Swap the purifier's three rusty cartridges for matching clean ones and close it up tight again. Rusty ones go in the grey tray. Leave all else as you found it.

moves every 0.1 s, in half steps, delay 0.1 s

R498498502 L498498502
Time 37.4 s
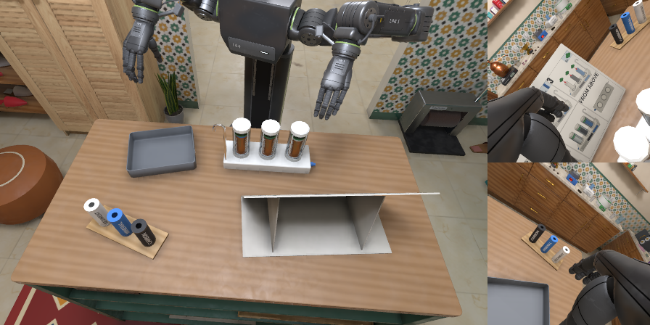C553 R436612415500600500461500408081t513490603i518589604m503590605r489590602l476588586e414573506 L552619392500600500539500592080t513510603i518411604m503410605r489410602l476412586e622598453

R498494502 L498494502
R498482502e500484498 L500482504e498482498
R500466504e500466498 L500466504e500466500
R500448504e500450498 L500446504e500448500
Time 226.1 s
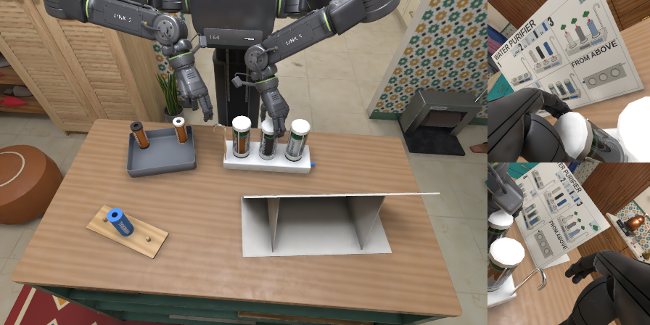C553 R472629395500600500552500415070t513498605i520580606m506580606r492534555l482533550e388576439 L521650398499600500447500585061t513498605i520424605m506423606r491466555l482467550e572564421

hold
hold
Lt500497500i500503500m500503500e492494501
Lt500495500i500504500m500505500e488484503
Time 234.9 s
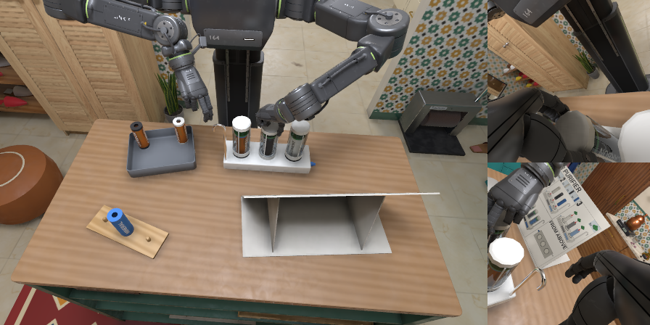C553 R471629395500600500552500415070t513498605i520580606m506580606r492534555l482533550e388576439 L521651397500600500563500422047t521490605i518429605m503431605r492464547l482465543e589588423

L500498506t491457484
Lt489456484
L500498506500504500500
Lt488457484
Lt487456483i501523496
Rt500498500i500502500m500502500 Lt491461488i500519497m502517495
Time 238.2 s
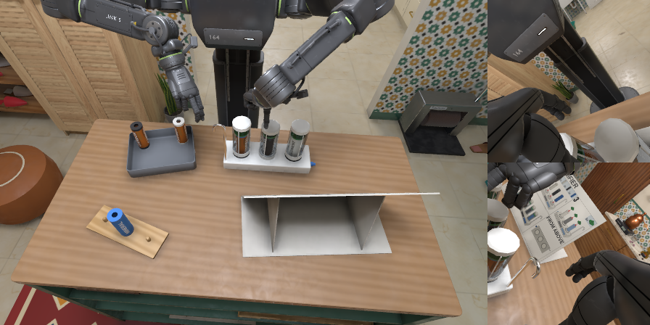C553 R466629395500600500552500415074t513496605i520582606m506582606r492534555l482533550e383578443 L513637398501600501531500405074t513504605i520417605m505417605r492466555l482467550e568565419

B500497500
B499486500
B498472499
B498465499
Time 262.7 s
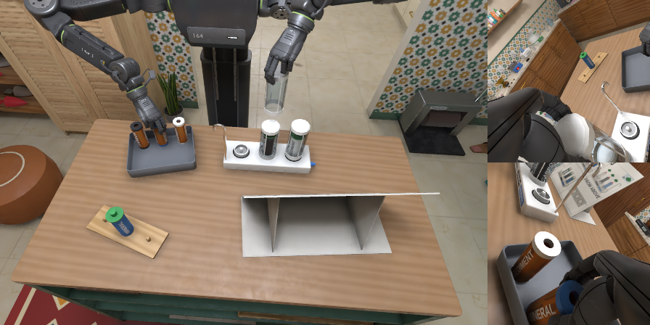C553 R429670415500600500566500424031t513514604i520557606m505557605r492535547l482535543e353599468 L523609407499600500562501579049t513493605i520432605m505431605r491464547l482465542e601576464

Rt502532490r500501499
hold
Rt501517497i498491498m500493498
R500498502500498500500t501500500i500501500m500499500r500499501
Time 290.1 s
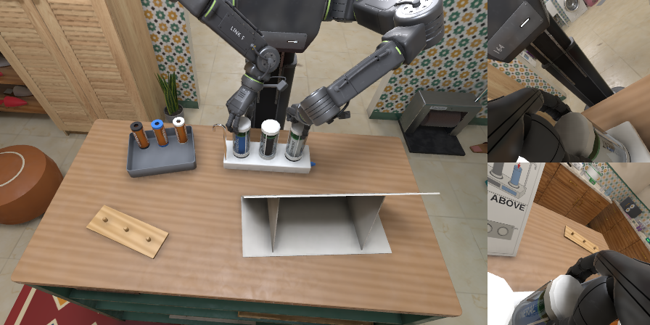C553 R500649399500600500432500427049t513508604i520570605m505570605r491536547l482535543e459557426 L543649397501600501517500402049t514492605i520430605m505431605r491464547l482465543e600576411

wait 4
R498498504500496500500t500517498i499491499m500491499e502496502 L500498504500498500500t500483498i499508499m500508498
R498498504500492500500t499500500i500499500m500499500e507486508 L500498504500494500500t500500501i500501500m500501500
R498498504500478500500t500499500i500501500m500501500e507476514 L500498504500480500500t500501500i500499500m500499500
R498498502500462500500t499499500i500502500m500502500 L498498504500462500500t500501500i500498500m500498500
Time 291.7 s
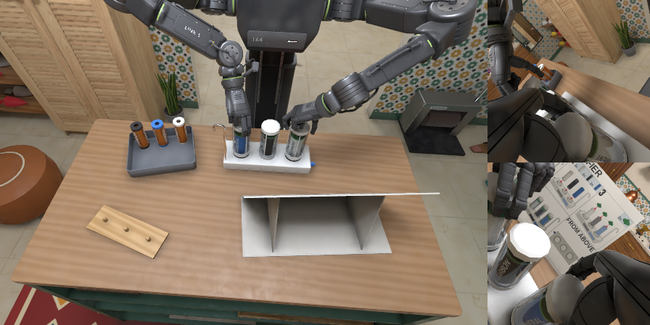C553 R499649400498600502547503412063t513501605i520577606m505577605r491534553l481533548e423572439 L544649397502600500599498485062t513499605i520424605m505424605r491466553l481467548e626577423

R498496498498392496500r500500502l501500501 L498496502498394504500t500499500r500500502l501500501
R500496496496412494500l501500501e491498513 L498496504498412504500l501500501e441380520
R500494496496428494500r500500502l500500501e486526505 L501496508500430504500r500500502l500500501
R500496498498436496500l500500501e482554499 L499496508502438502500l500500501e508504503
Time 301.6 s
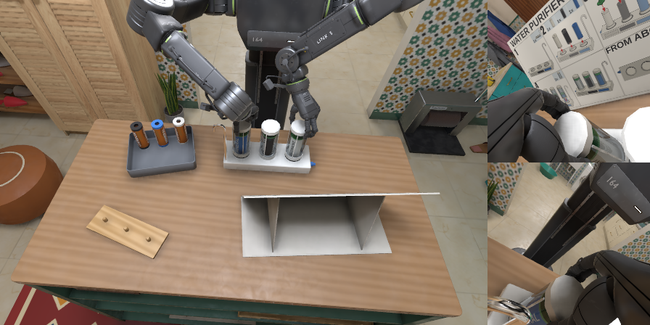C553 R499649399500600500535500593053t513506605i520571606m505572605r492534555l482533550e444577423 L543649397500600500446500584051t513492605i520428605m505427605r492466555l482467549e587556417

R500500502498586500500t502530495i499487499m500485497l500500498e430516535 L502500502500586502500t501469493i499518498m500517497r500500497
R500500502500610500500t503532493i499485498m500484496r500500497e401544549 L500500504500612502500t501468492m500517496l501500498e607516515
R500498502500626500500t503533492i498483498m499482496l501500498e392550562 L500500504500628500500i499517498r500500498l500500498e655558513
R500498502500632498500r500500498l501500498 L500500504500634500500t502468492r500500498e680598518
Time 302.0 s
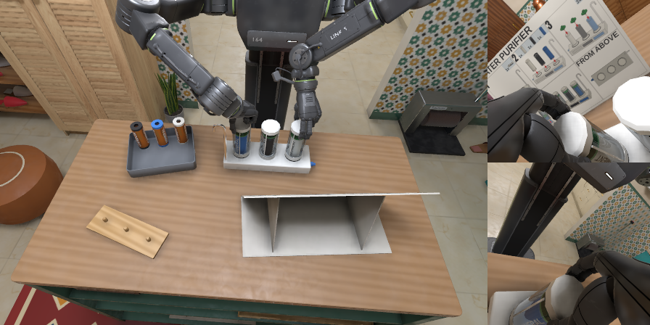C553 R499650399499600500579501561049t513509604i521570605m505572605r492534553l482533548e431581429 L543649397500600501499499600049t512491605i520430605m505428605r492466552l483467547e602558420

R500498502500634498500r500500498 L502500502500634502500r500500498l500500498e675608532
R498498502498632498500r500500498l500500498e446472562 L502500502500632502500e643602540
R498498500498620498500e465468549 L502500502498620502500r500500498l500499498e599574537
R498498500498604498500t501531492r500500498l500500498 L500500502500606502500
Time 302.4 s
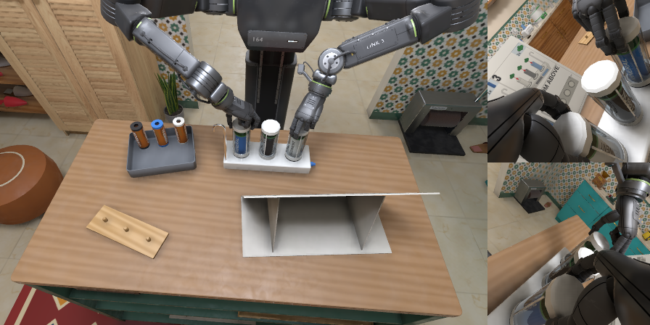C553 R499650399498600500600502491049t515510605i520571605m505572605r492533550l482533545e421578440 L543650397501600501568499574049t512490605i520429605m505428605r492466550l482467545e626574425

R498498500500592498500e513432517 L500500500500594502500e517500513
R498500504500586498500e513454509 L498500498500588502500r500499498l500499499e508512503
R498500504500584500500t498531492r500501499l500501499 L498500498500584502500e516554495
R498500502500586500500 L498500500500586502500
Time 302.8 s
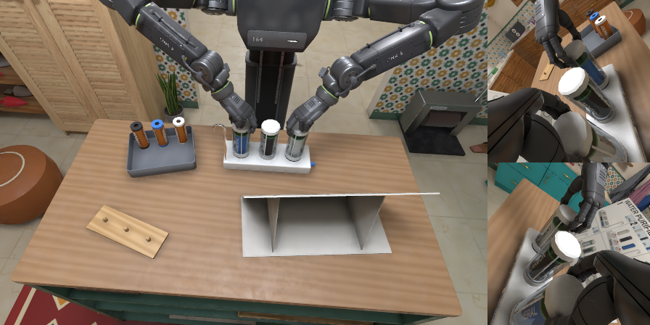C553 R499650400499600501582501443049t514510605i520571605m504572605r492534549l482533544e422570442 L544650397501600500595499530049t513491605i521429605m505428605r492465548l482465543e630577426

R498500500498598500500 L498500502502600502500
R496500498498614500500 L498500502502616502500r499499499
R496498498496628502500m500480496r499501499l500501499e544526443 L496500502502628502500
R496498498498634502500e577500429 L496500502502634502500e426536443
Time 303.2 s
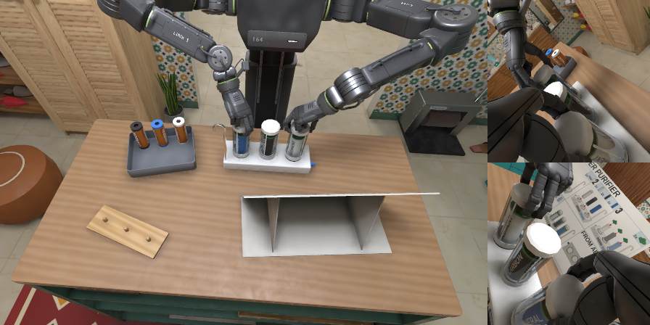C553 R500650400500600502536502407049t513510605i520571605m505572605r492534548l482534543e423576438 L544650396501600500596499471049t514490605i521429605m505428605r491465547l482465543e628589422

R498500500498634502500e615456422 L496498504502636500500e408516440
R496500502498634502500e648420432 L496498504502636500500e392486441
R496498502498624502500m500481496r500501499e657406451 L494500504502628500500e380448450
R494498502498612504500e648414472 L494500506502616498500e365404465
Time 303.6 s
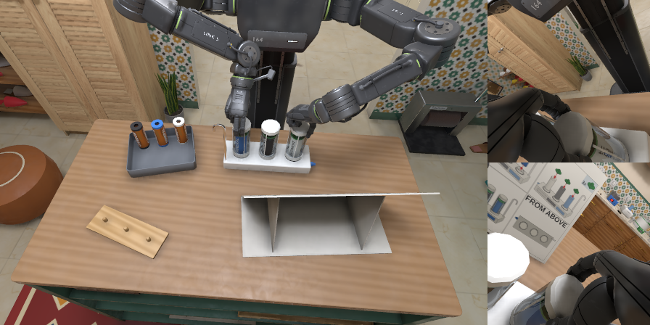C553 R500650399501600501462501407049t514509604i520570605m505571605r491535547l482535543e443566427 L544650396499600500549501413049t514491605i520430605m505429605r491464547l482465543e613588413

R494498504498580502500e605442487 L496498504500582498500e388406482
hold
R494498504500518500500
hold
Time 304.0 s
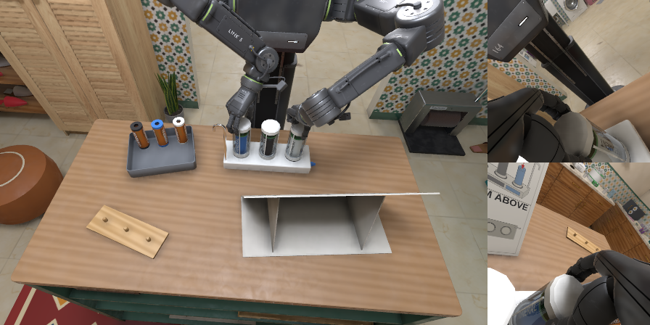C553 R500650399500600500433500426049t514509604i521570605m506571605r491536547l482535543e457559425 L544650396499600500516500401049t514492604i520430605m505430605r491464547l482465543e599576411

hold
hold
Lt500467492i498516498m500515497r500499500
R496498504
L494498504
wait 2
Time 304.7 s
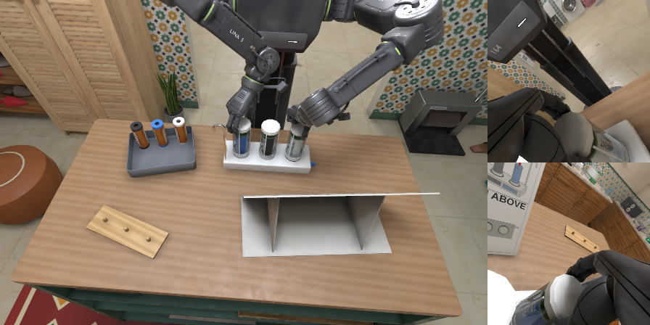C553 R500650399500600500432500427049t514509604i521570605m506571605r491536547l482535543e457559425 L544650396500600500516500401049t514492604i520430605m505429605r491464547l482465543e599576411

R496498504500496500500t499529494i498485498m499484497e500496502 L494498504500498500500t499470493i499514498m500514497
R496498504500492500500t499514499i499493500m500493499e504486506 L494498504500494500500t499486499i499506500m500506500
R496498504500478500500t500499500i500501500m501500500e505476512 L494498504500480500500t500501500i500499500m499500500
R496498504500462498500t500499500m500501500 L494498504500464500500m500499500
R496498504500434498500t499499500i500502500m500502500 L494498504500436500500t500501500i500498500m500498500e555516512
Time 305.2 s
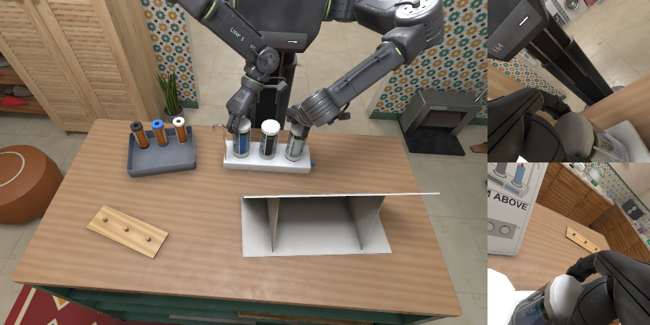C553 R500650399499600500437500423052t515507605i521571606m506572605r491536547l482535543e458556427 L543650397500600500521500402052t514494605i521429605m505429605r491464547l482465543e601575411

R498500502500410498500t499499500i500502500m500502500e420508526 L496498504500412500500t500501500i499498500m500497500e586538520
R500500504502386500500t498497500i500504500m500504500e372544533 L500498504500388500500t500502500i500496500m500496500e612550530
R502498504500370500500t498494499i500506500m500506500r500500503l500499503e335582544 L502498504500372500500t501505500i500495500m500495500r500502502l500500501
R500498504500362498500t498495500i499503500m499503500r500499503e324608558 L502498502500362500500t501503500i500497500m500497500r500501502l500502504e600508555
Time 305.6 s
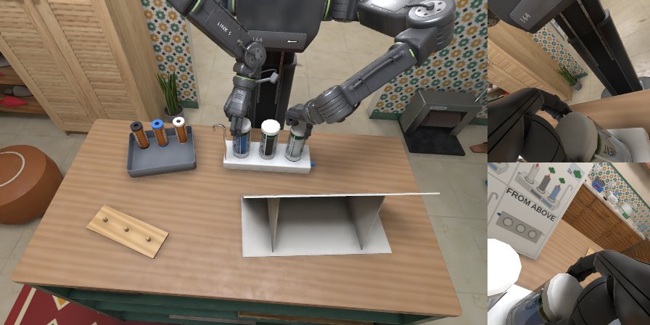C553 R499650399499600502481501402058t515504605i521575606m506575605r491536547l482535543e442560431 L543650397501600500566500424059t512498604i520426605m505425605r491464547l482465543e616581416

R496498504498360498500t499498500i499500500m499500500r500498506l501498505e342610569 L500498502500360502500t500501500m500499500r500502505l500501504
R494498502496366496500t499501500r500500503l500500503e382594566 L498498502500366502500t500498500r500501503l500501502e558464550
R496496500496374496500m500499500r500500503e427550551 L498498502498376504500l500500501
R500496498496392494500r500500502l500500501 L498496504498392504500r500500502l500500501e470388528
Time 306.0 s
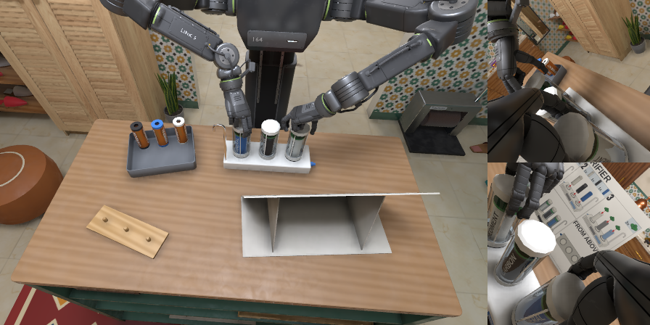C553 R499650400498600503554503416063t513501604i520577606m505577605r492535552l482534547e421575441 L543650396502600501600498493063t513499604i520424605m505423605r492466552l481467547e626575424

R502494496496414494500l500500501e489500513 L500494504498414504500l500500502e443382520
R500494496496432494500r500500502l500500501e490516505 L501494508500434504500l501500501e461428513
R500496498498442496500l500500501e486540501 L499496510502444502500r500500502l501500501e506500504
R500498500498446498500r500500501 L498498506500446502500l501500501e540556497
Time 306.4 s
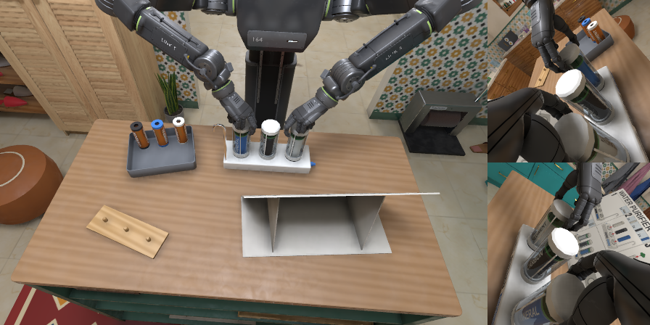C553 R499650399499600500588501452062t513502604i520576606m505576605r492534554l481534548e419577443 L543650397500600501592500540062t513498604i520424605m505423605r492466553l482467548e620561427

R502500502500436500500r500499501 L500500502498434500500e547590489
R502498502500412500500 L504498498498408500500r500500501l500500501e531594480
R502498504500386498500 L502496498498384500500
R502498504500368496500 L500496498496366502500e444530450
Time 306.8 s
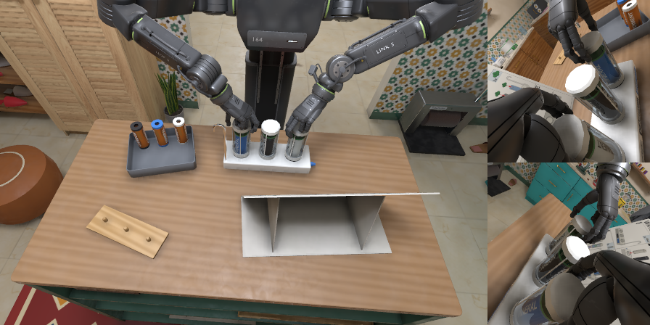C553 R499650399498600500600502490062t513502604i520576606m505576605r492534556l482534549e419585439 L543650397501600502568498573062t513498604i520424605m505423605r492466555l482467549e626575424

R500498504502362496500e563542431 L498496500496360502500e392478443
R500498502502360498500e581518426 L498498502496360500500e348428450
R502498502502364498500e595486427 L498498502498364498500e323404468
R504498504500374500500e608442434 L502498504498374496500e323398490
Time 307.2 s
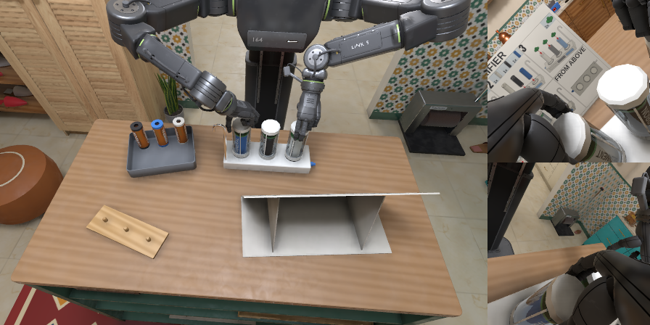C553 R499650399500600500578500563062t513502604i520576606m505576605r492534556l482534549e430589428 L543650397498600501497499600062t513498604i520424605m505423605r492466555l482467550e606568416

R502498504500398500500e609414450 L502496504498396496500e350416508
R500496502498436502500 L504496504498434496500
hold
hold
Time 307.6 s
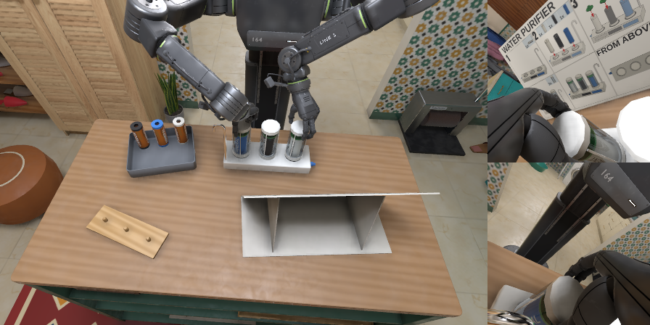C553 R499650400501600500535499594062t513502604i520576606m505576605r492534556l482534549e443579422 L543650397499600499446500584062t513498604i520424605m505423605r492466555l482467550e588558417

hold
hold
hold
hold
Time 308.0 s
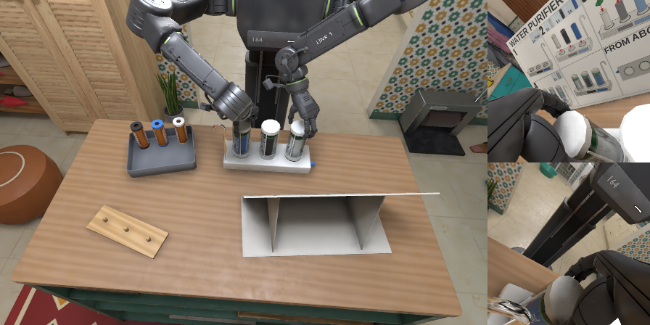C553 R499650399500600500533500594062t513502604i520576606m505576605r492534556l482534549e444578422 L543650397500600499444500583062t513498604i520424605m505423605r492466555l482467550e587557417

hold
L504500502
L504500500
hold
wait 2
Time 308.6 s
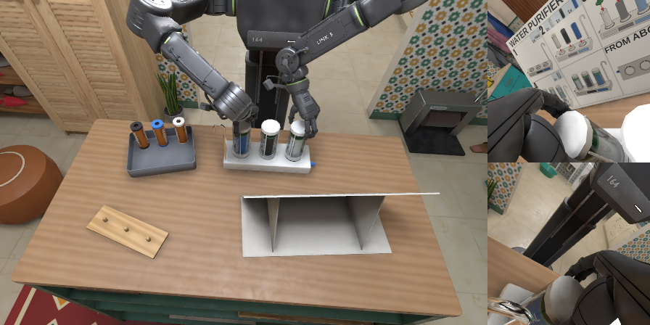C553 R499650399500600500533500594062t513502604i520576606m505576605r492534556l482534549e444578422 L543650397500600499444500583062t513498604i520424605m505423605r492466555l482467550e587557417

Rt500502500m500499500l501499501 Lt500498500m500501500
Rt500506500i500496500m500495500 Lt500494500i500504500m500505500
hold
Rt500506500m500495500 Lt500495500i500504500m500505500
R500500502500502500500t500501500i500496500m500495500 L502498502500502500500t500495500i500504500m500501500
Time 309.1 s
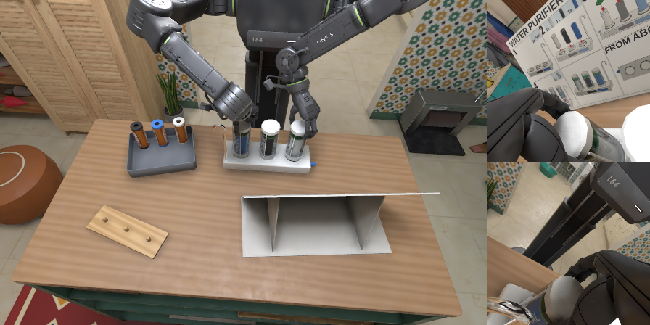C553 R499650399500600500533500594054t513506604i520572606m505573605r492534556l482533550e444578422 L543650397500600499444500583054t513493604i520427605m505427605r492466555l482467550e587557417

R500498504500506500500i500496500m500500499 L502498504500506500500t500494500i500502500m500503500
R500498504500526500500i500500499e488494507 L500498504500528500500t500482499i499508500m500509499r500500498l500500499e514492505
R500498502500554500500t500514500i500497500m500495499r500500499l500500499 L500500502500554500500t501471494i499514499m500515497l501500498
R500500502500586500500t502526496i499491499m500488498r500500497l500500498e438510532 L500500502500586500500t501468493i499516499m500516497r500500497
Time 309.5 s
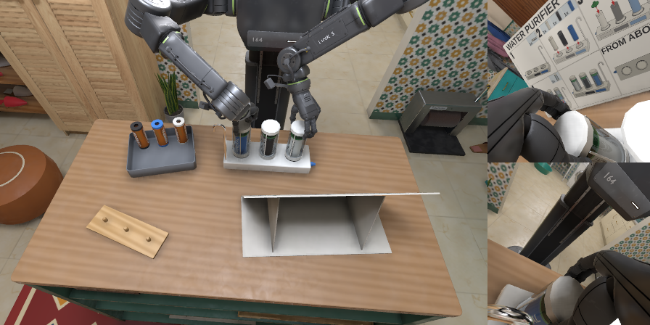C553 R499650399500600500544500590053t512506604i520572605m505573605r492534556l482533550e442577424 L543650397500600500455500589050t513491605i520428606m505428605r492466554l482467549e589556417

R502500502500610500500t503534493i499485499m500483497e409534548 L500500504500610500500t501467492i499517498m500517496l501500498e607518515
R500500504500624500500i498485499l501500498 L500500504500626502500r500500498l500500498e653558515
R500500502500630498500t504533492i498483498m500482496r500500498l501500498e408520566 L500500504500632502500t502468492r500500498e680594524
R500498502500632498500r500500498 L502500502500634502500t504468492r500500498l500500498e671608534
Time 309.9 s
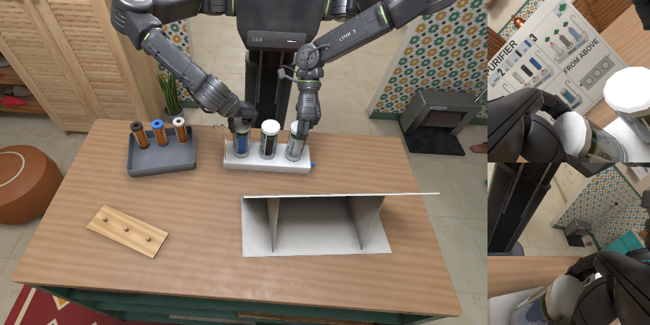C553 R499650399499600499590501544049t512509604i520571605m505572605r492533553l483533547e428580432 L543650397500600501519499598049t511490605i520429605m505428605r492466551l482467546e610563420

R500500502500630498500r500500498l500500498e444482560 L502500502498630502500e639600543
R500498502500616498500r500500498l500500498 L502500502498616502500t505468492r500500498l500499498e597574537
R500498502498600498500e498440528 L500500502498600502500
R498500502498586498500r500500498l500501498 L500500502500586502500e515500513
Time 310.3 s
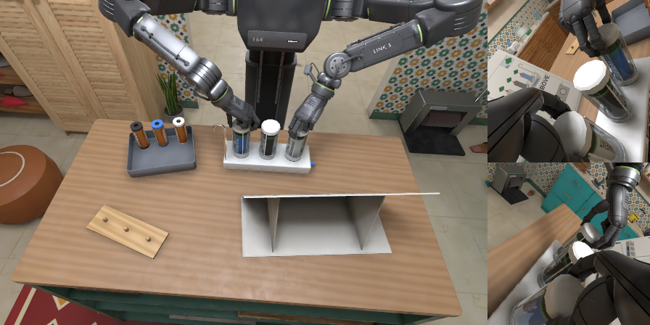C553 R499650399499600500597501477049t514509605i521571605m505572605r492533550l482533545e421574440 L544650397501600500577499564049t512490605i520429605m505428605r492466549l482466544e629575426

R498500504500578498500e535422508 L498500500500580502500i498517498r500499498l500499499e504500502
R498500504500574498500 L498500500502576502500e512534497
R500500504500572500500t500532492r500501499l500501499 L498500500502574502500
R498500504500576500500e482540495 L496500502502576502500
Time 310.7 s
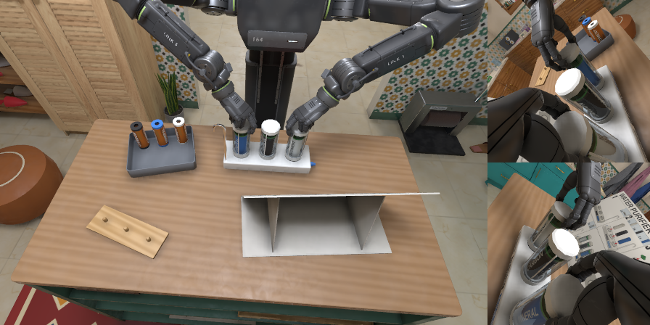C553 R499650400499600501579501439049t513510605i521571605m505572605r492533549l482534544e424566442 L544650397500600500597500524049t514490605i520428605m505428605r492465548l482465543e630578426

R498500502498594500500 L496500504502592502500
R498500500498612500500e515540463 L496500504502612502500r500499499l500500499
R498500500498626500500t503531492r500501499 L496500504502626502500
R496500500498632500500e577506431 L496500504502634502500e426540443
